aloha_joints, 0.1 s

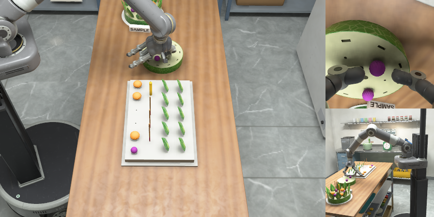R joints -3 56 -31 86 33 70 118, 661 -100 61, 3 32 -95, -99 15 2, 39, tips 0 -34 159, 30 125 157, 0 28 160, -30 123 159. Torso joints 867. Base. Camera 183 -1234 1293, 25 55 -80, 92 -40 1
[-0.059, 0.972, -0.545, 1.510, 0.582, 1.228, 2.065, 0.26, 0.000, -0.034, 0.159, 0.030, 0.125, 0.157, 0.000, 0.028, 0.160, -0.030, 0.123, 0.159, 0.867, 0.000, 0.000, 0.000]

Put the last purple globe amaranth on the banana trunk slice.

[-0.037, 0.926, -0.560, 1.541, 0.544, 1.259, 2.032, 0.23, 0.000, -0.031, 0.158, 0.030, 0.125, 0.157, 0.000, 0.029, 0.160, -0.030, 0.125, 0.157, 0.868, 0.000, 0.000, 0.000]
